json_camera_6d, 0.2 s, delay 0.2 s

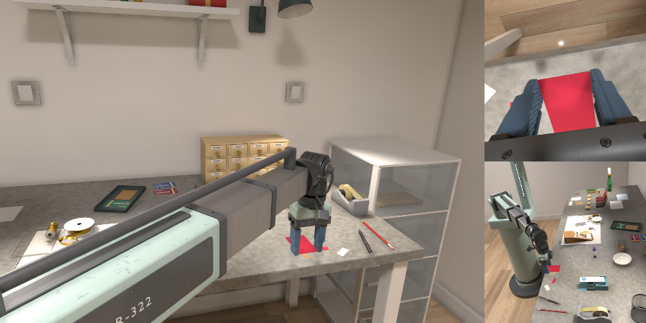R 165 220 880, -3 95 30, -96 6 -28, 56. Camera 510, 3 -95 -30
{"arm": {"position": [0.165, 0.220, 0.880], "rotation": [0.283, 0.300, -0.911, -0.959, 0.060, -0.278], "gripper": 0.056}}

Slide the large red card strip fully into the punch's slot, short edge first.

{"arm": {"position": [0.224, 0.194, 0.981], "rotation": [0.275, 0.301, -0.913, -0.961, 0.059, -0.270], "gripper": 0.054}}
